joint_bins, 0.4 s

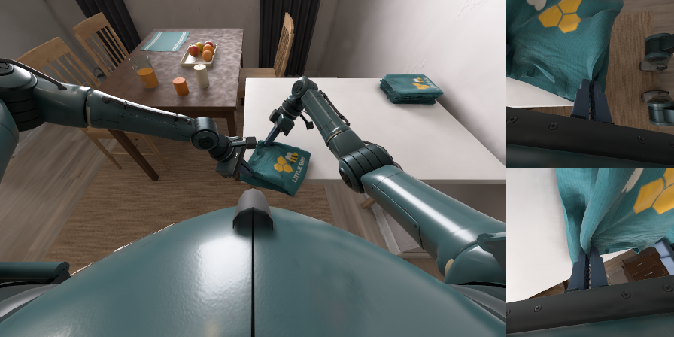R joints 56 3 -29 44 58 -98 -63, 563 -57 814, -21 48 -85, -96 4 26, 4. L joints 93 29 -121 105 88 -32 -34, 424 14 816, 8 -48 -87, -94 25 -22, 4. Torso joints 367. Base. Head 0 54. Camera 102 0 1284, 58 0 -81, 0 -100 0

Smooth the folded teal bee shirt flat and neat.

129 127 128 123 128 129 126 10 129 129 123 132 115 135 142 9 131 128 128 128 128 128
